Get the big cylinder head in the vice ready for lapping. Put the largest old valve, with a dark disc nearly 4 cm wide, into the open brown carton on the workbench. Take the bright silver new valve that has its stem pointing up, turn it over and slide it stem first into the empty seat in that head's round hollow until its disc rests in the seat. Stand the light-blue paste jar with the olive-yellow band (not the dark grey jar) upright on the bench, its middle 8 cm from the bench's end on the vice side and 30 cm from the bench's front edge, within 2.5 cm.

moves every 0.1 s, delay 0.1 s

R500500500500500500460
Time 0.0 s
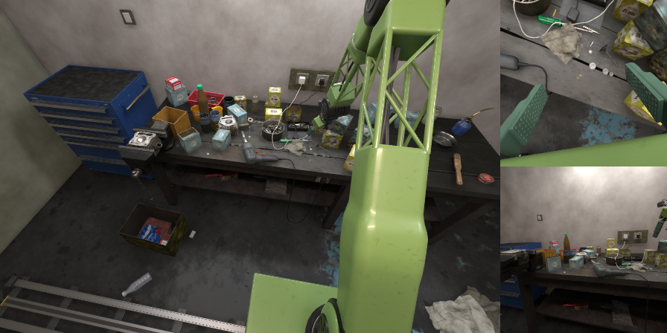C549 R586682464504586550588473539104e573526378

R502503503500497498460
R505507507499493495460
R508512512498486491460
R511515514497479487461
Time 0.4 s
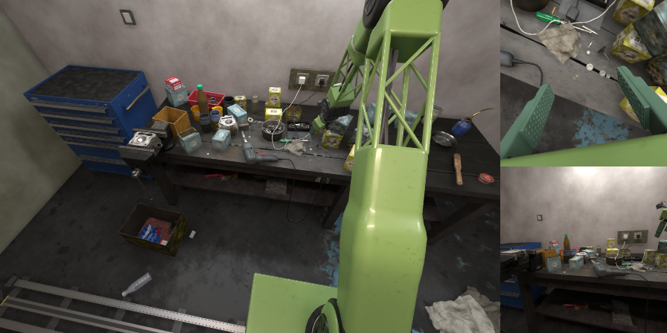C549 R588685467505587550581467549068e574529381

R512518515496475485500
R512518516496472483500
R512518515496470482500
R511517514496469482500
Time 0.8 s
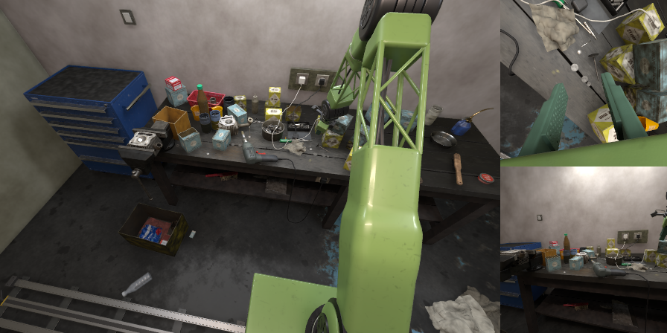C549 R593693473507588546543456579044e577537386

R510517513495469482500
R509515512495471484500
R508513510496473485500
R508513509496473485500
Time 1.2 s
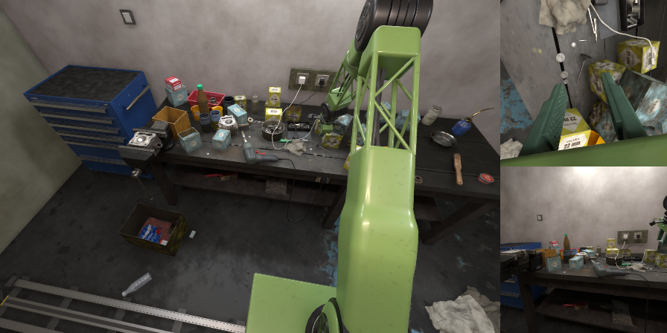C549 R597700478509590543493457590044e579545391

R508513510495472485500
R507514510495472485500
R507513509495473487500
R507513508494474488500
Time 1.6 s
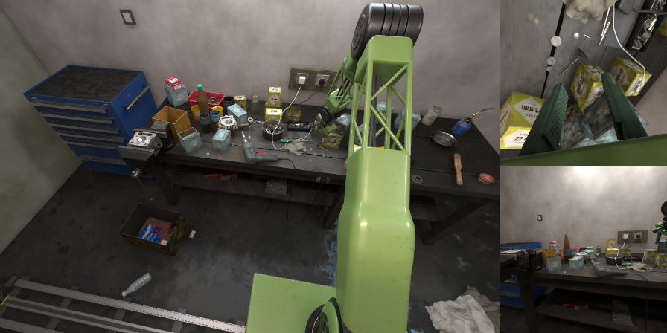C550 R599706482511591541452469582044e580550394

R507514508494473487500
R506516509493469486500
R507516509493469486500
R507517508493467485500
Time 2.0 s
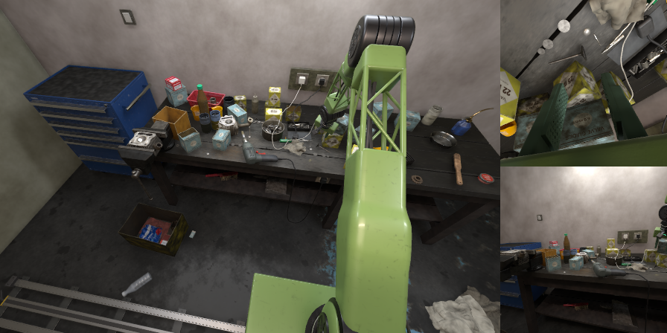C549 R603713486513592537415492551044e581559399

R507517508493467485500
R507518509492467485500
R507520509492466486500
R507521509492466486500
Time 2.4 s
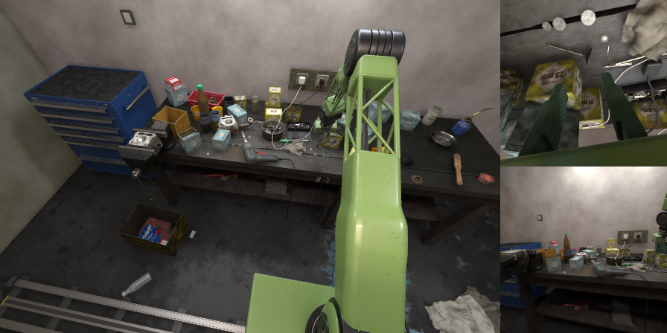C549 R606721489516593533401516502044e582568403

R508521509492466486500
R507524508491466487500
R507526509491466487500
R507525508492470489500
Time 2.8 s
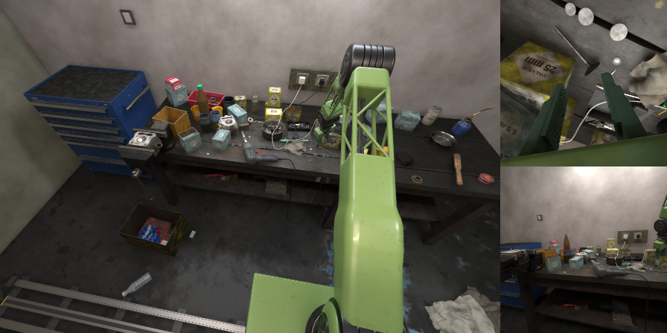C549 R609732493518594529419531450044e583580407

R506523508493475491500
R505519506495482493500
R503513504497488496500
R502506501499494498500
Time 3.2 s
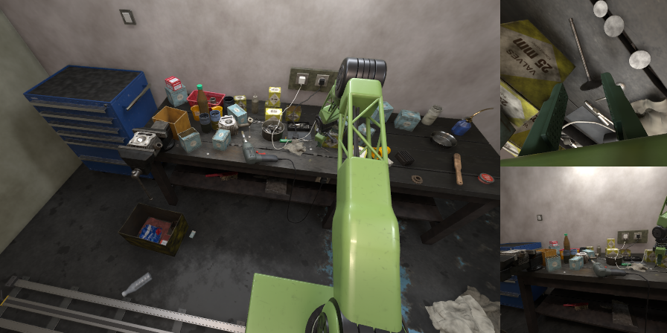C550 R611740496520594527441533427044e584589410

hold
R500500500
hold
R500501500500500500469
R501508500
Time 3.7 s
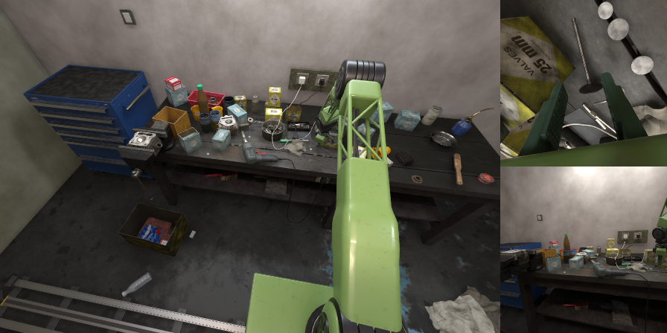C549 R612741496520594527442534426043e584589410

R502516501
R503521502
R503521503
R503516504
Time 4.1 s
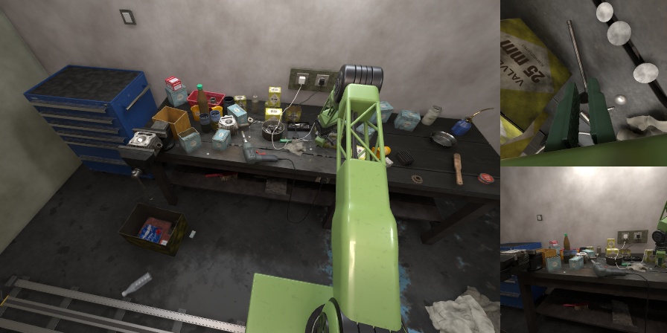C549 R612748496520594527442534426013e585596412

R503513503
R502507502
hold
hold
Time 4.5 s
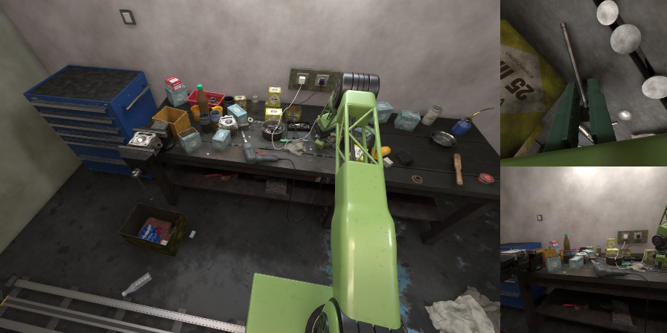C550 R613752498520594527442534426013e586600412

hold
R500500500500500500487
hold
hold
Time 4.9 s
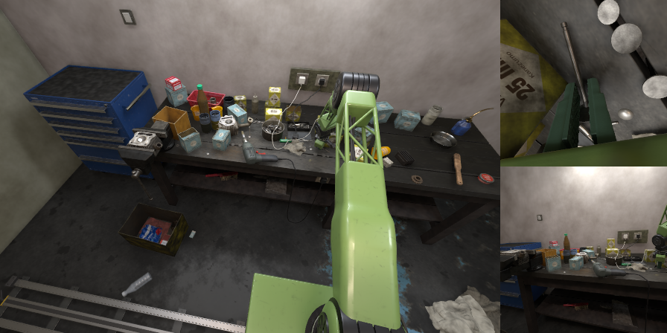C549 R613752498520594527442534426006e586600412

hold
hold
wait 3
R500492500
R500482500500499500500
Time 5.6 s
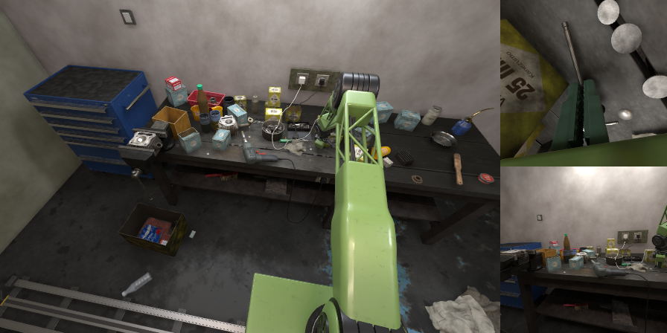C549 R613752497520594527442534426005e586599412

R497471500
R493464500500498501500
R485457500500495502500
R477453500501493503500
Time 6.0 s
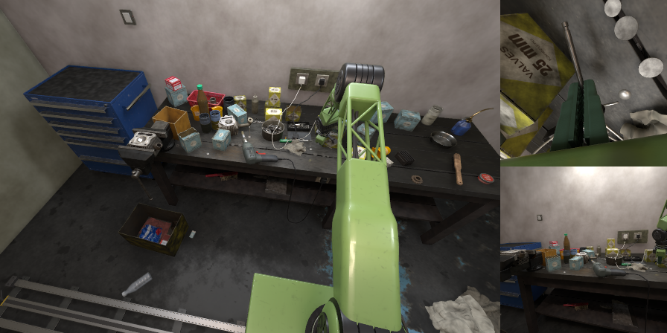C550 R611738498518594528444534424005e584586409

R470453499501492504500
R466455500501492504500
R466456500501492504500
R466459500501492504500
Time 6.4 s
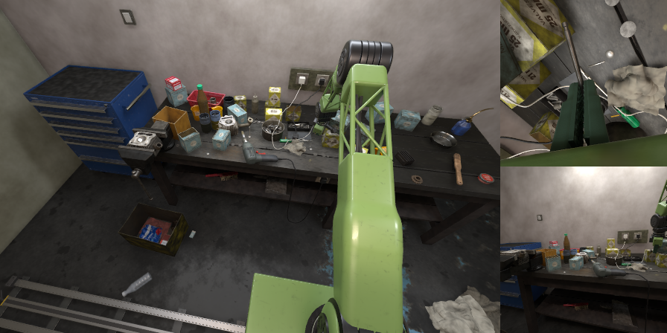C549 R598718498510594532452533419005e577568403

R470465500501494503500
R476472500501496502500
R484480501501497501500
R490487500
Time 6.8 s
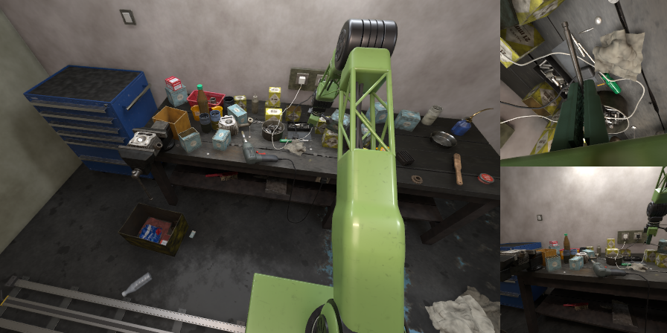C549 R586703498504594534458532415005e572557399

R494494500
hold
hold
hold
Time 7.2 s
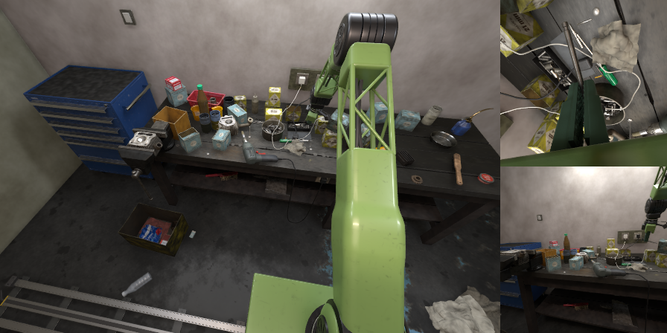C549 R584701498503594534458532415005e571556399

hold
B500503500
B500507500
B500512500
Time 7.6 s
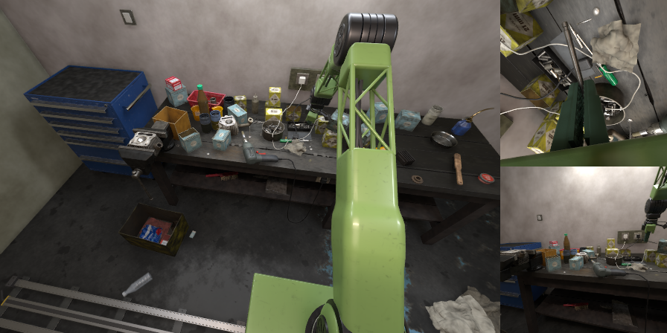C549 R584701498503594534458532415005e571556399

B500517500
B500523500
B500528500
B500532500
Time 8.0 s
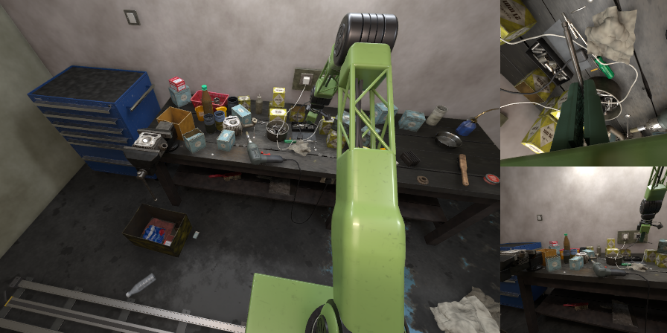C549 R584701498503594534458532415005e572556399

B500536500
B500540500
B500544500
B500548500
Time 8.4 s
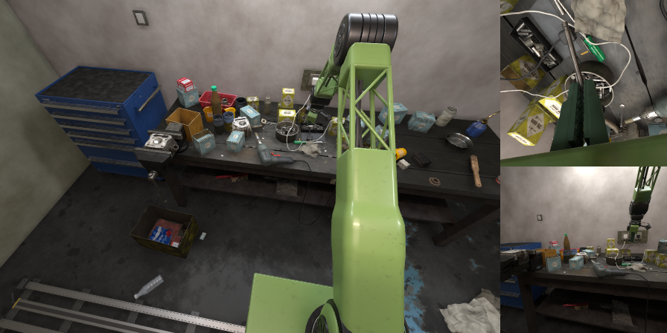C549 R584701498503594534458532415005e571556399

B500552500
B500555500
B500558500
B500561499
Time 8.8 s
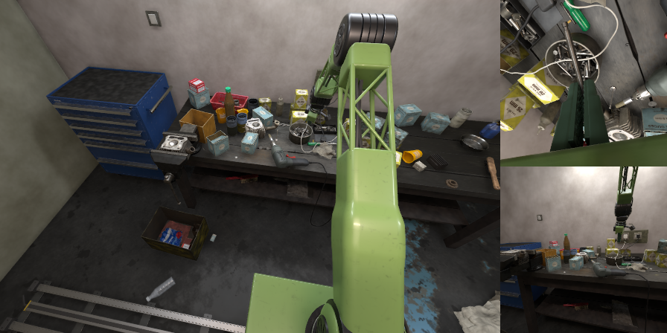C549 R584701498503594534458532415005e571556399

B500563499
B500565500
B500566500
B500567500
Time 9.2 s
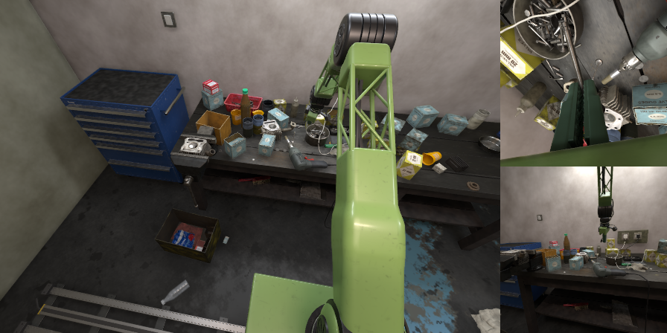C549 R584701498503594534458533415005e571556399

B500568500
B500569500
B500569500
B500569500
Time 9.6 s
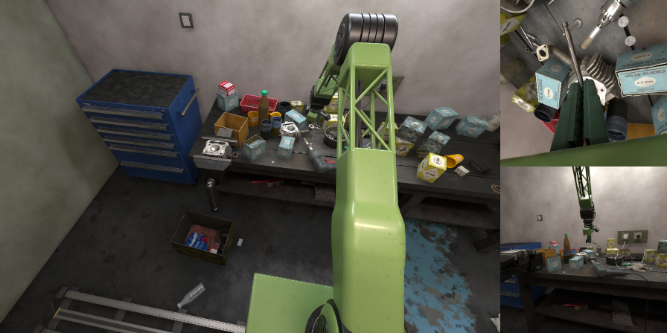C549 R584701498503594534458533415005e575556398

B500569500
B500567500
B499566500
B499564500
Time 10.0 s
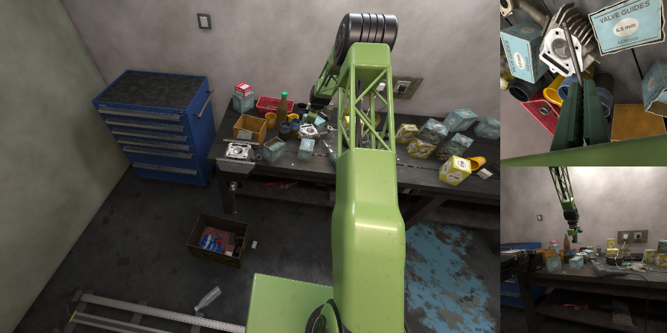C550 R584701498503594534458532415005e571556399

B501562500
B500559500
B499557499
B500554500
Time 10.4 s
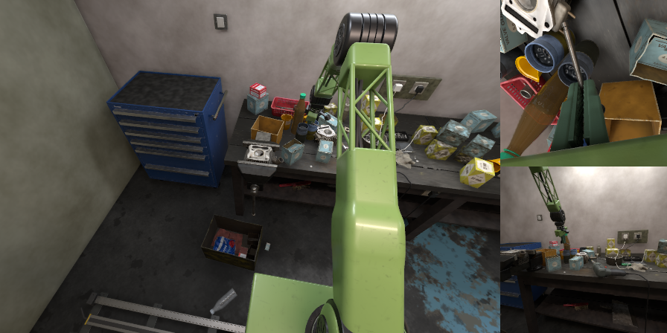C549 R584701498503594534458533415005e571556399

B500551500
B500547500
B500543500
B500538500
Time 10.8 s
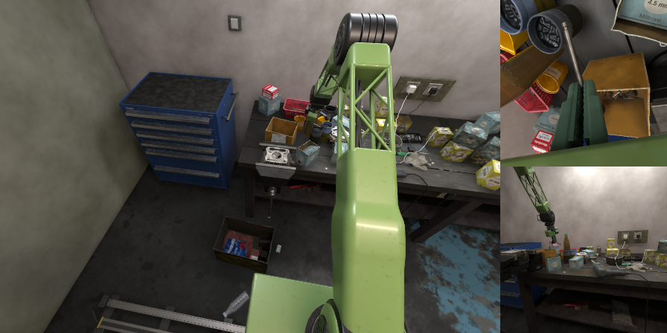C549 R584701498504594534458533415005e573556399

B500534500
B500530500
B500526500
B500521500
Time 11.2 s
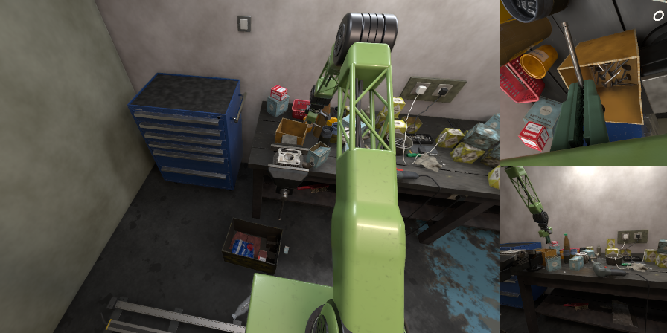C550 R584701498503594534458533415005e571556399

B500515500
B500510500
B500505500
hold
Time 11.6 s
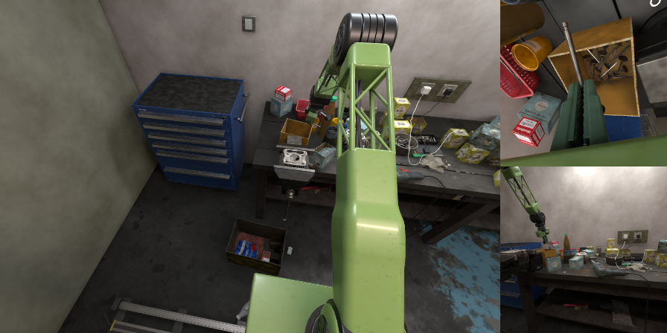C550 R584701498503594534458533415005e571556399

hold
hold
hold
R494504506502500499500
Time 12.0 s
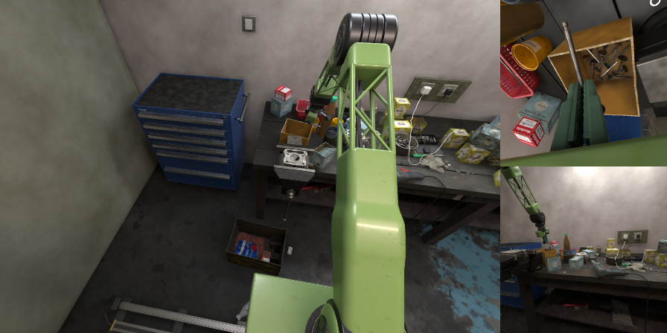C549 R584701498503594534458533415005e571556399

R489508511505500498500
R487512513505501497500
R488512513504501496500
R487513513504500496500
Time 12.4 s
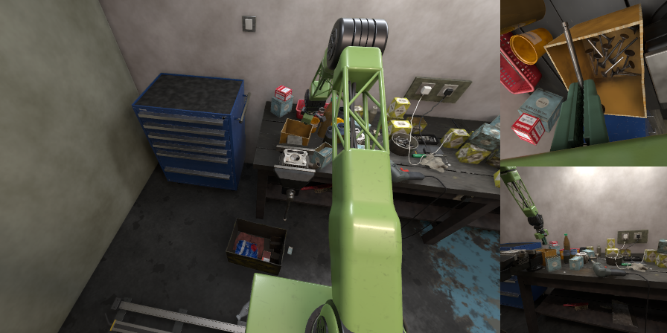C549 R579705503508591540459540418005e566561402

R487517512500501496500
R488523509490502495500
R489528506482502496500
R491527502478501497500
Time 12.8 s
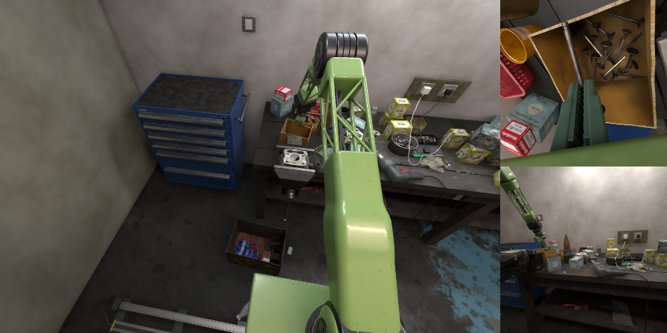C549 R573715507514595528460531414005e560573408

R494524497477501498500
R496527495478502499500
R497534495481502500500
R499540497489501500500
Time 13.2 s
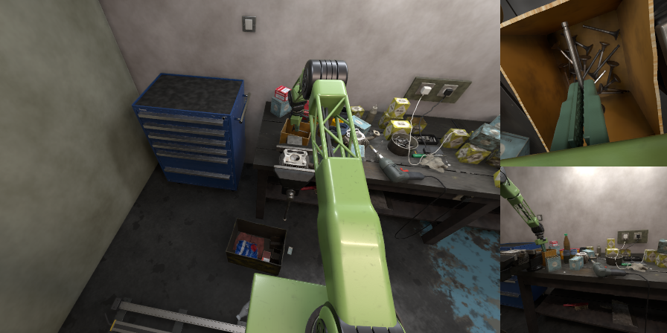C550 R571728505516599495458502409005e557597415

R500541499
R500535500
R500527500
R500518500
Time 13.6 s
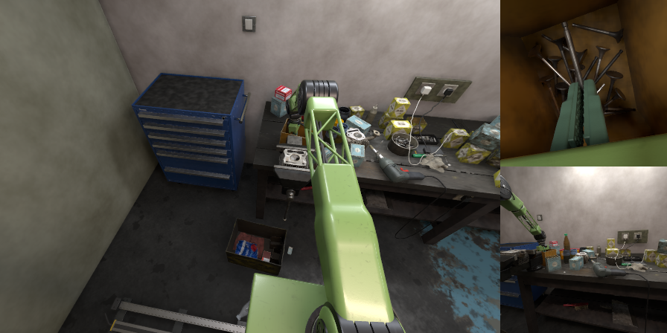C550 R571744505516598492458500409005e557611418

R500511500
hold
hold
hold
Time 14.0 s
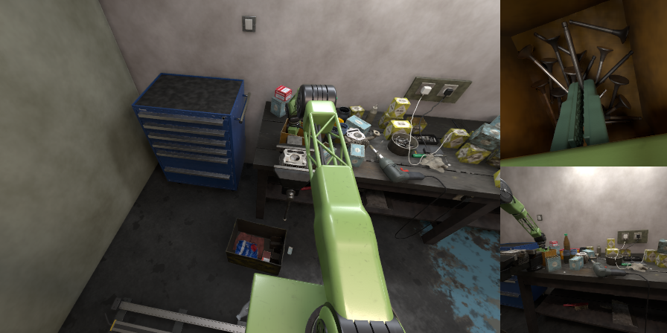C550 R571747505516598493458500409005e557614418

R500500500
R500501500500500500520
R500500500
hold
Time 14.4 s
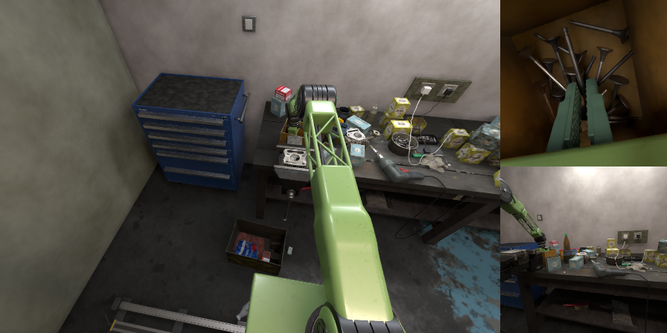C549 R571747505516598493458500409022e557614418

hold
hold
hold
hold
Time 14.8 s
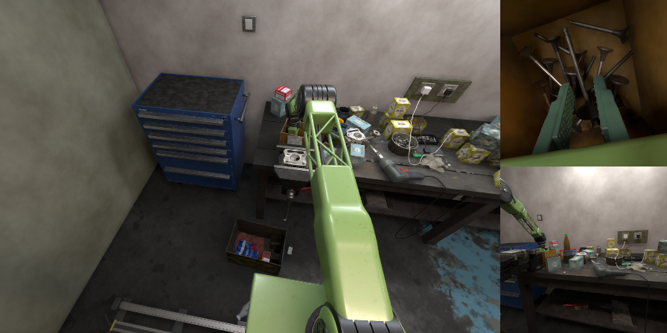C549 R571747505516598493458500409026e557614418

R500491500
R500481500
R500468500
R501459500
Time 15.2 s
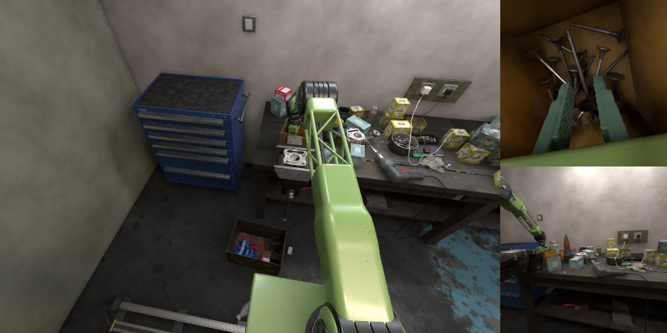C549 R571739505516598493458500409026e557607417

R505450500502498499500
R512447500505495497500
R528454498507492495500
R544466496509490493500
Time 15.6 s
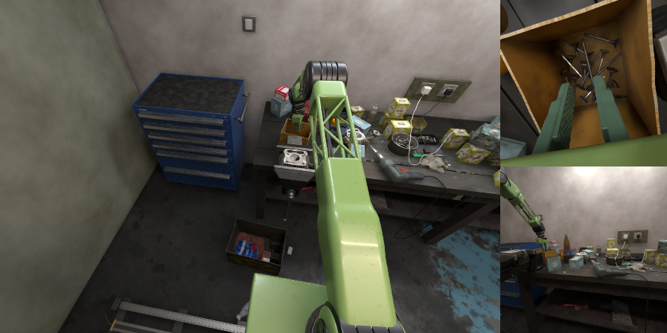C549 R578717505521598501465508407026e560586413

R554481495510489491500
R557491495511488490500
R553499496509489490500
R548502496508490491500
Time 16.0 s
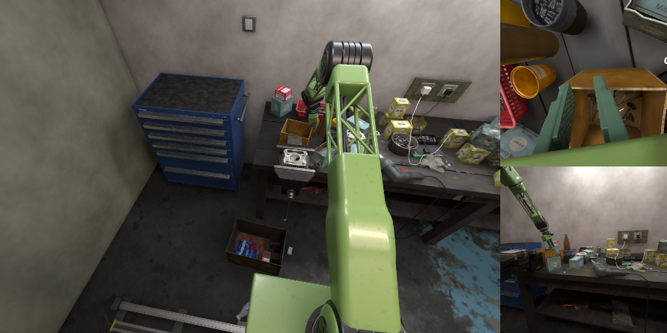C549 R601712503532593520484526405026e570574407

R543503496507490491500
R539502496505491491500
R537502496504492491500
R536503496503492491500
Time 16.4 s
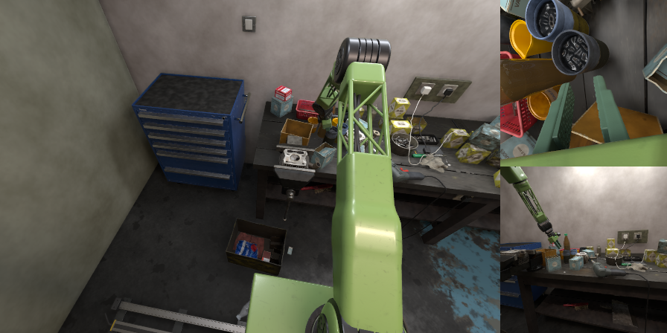C550 R619713501540586532501535406026e580572405

R540503495502491491500
R545503495502491490500
R549504493500491489500
R554504492498490488500
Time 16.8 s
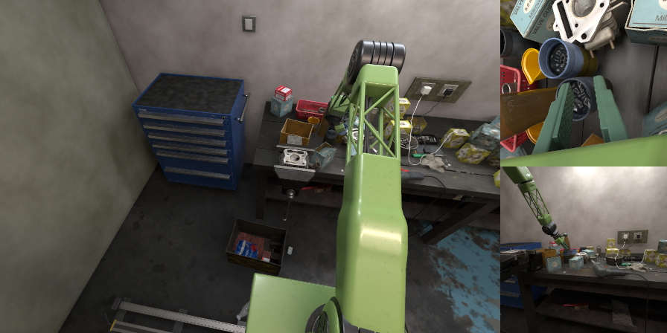C549 R636715499546579539517536408026e587573404

R558505492496489488500
R559506490494490489500
R559506490492491490500
R558507490491492491500
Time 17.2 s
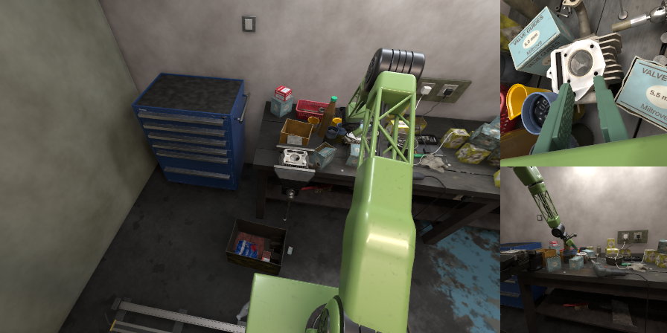C549 R665717494554574541538522410026e606580401

R558509490491493492500
R557511490491494493500
R552512493493495494500
R543514495494496496500
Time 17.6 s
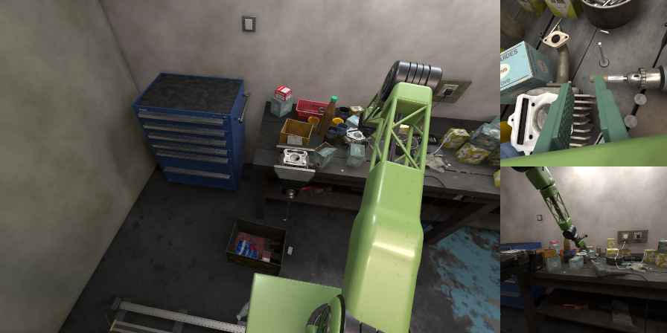C549 R689722490558573536548506412026e620589398

R531514498496498497500
R519512501498499498500
R509508502499499499500
R503503501
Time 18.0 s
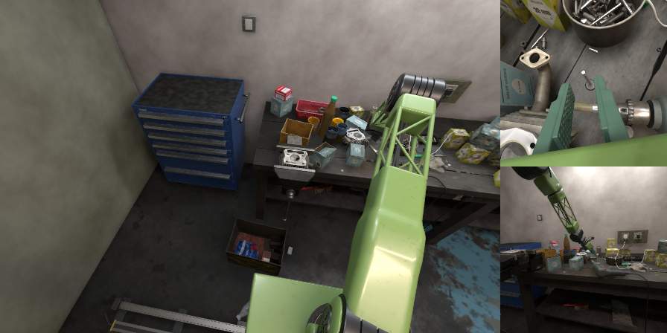C550 R699727489559573534550500414026e626596397

hold
hold
hold
R504508501
R508515504
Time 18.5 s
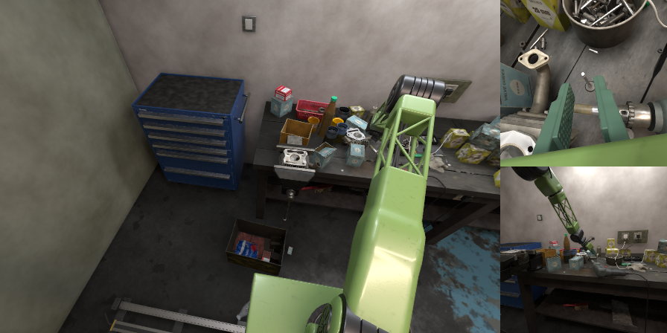C549 R699727490559573535551500414026e627598397

R511519506
R512516507
R511515506
R509512506
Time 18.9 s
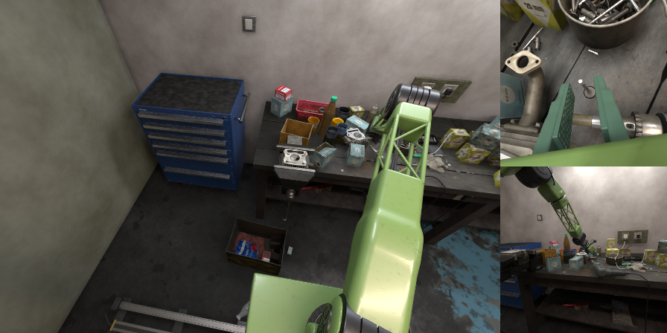C549 R704735492559573534550500414026e629608398

R504506503
hold
hold
hold
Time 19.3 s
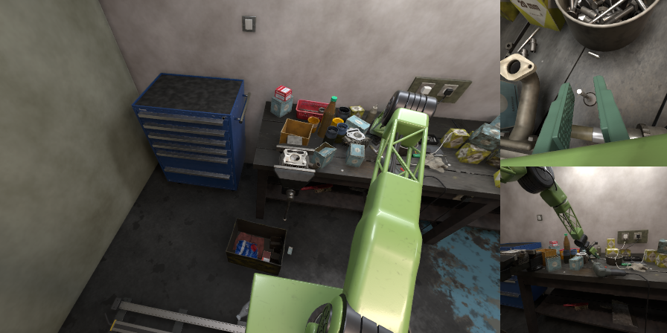C549 R706737493559573535550500414026e630610398

R500500500500500500474
hold
hold
hold
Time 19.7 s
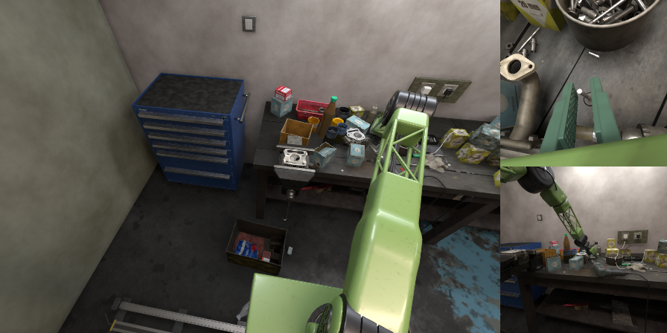C549 R706737493559573535550500414005e630610398

hold
hold
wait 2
R500491500
R500480500
